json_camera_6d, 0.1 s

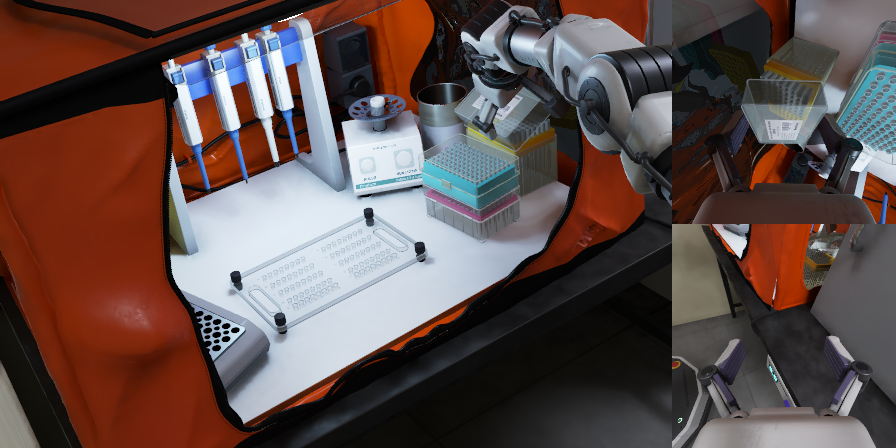R 614 -134 1270, -87 39 31, -6 -70 71, 96. L 259 -171 1348, 27 31 91, -68 74 -5, 88. Camera 758, -15 -83 -54
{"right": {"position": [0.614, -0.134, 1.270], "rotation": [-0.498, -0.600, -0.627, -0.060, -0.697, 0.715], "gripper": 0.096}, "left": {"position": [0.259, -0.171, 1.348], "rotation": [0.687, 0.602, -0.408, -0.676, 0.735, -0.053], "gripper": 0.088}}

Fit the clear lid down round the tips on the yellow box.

{"right": {"position": [0.615, -0.134, 1.270], "rotation": [-0.498, -0.599, -0.627, -0.060, -0.698, 0.714], "gripper": 0.096}, "left": {"position": [0.264, -0.170, 1.351], "rotation": [0.686, 0.602, -0.408, -0.676, 0.735, -0.053], "gripper": 0.086}}
